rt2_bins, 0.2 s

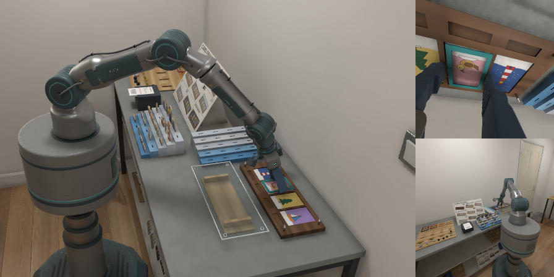R 746 -190 35, 35 17 -92, -14 98 13, 74. Base. Camera 308 -1440 974, 13 84 -52, 99 -13 3

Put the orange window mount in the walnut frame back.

0 131 126 128 128 128 128 46 128 128 128
